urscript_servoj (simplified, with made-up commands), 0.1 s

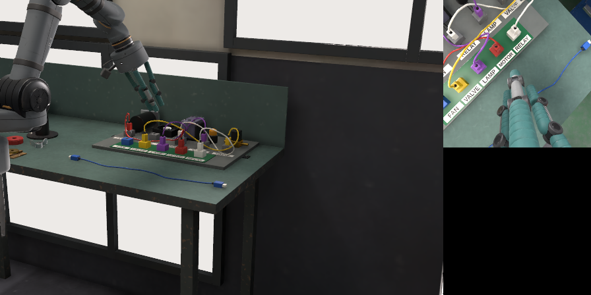R joints 50 -46 17 102 -41 52 -1, 582 -246 190, 29 -34 -89, -6 -94 34, 27. Torso joints 746. Base. Camera -859 -1101 555, 88 38 -29, 41 -91 3
servoj([0.8739, -0.8020, 0.2954, 1.7880, -0.7131, 0.9115, -0.0128])
rq_move(202)
set_torso([0.746])
set_base([0.000, 0.000, 0.0000])

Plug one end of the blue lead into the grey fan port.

servoj([0.8746, -0.7955, 0.3030, 1.8227, -0.8435, 0.9242, -0.0559])
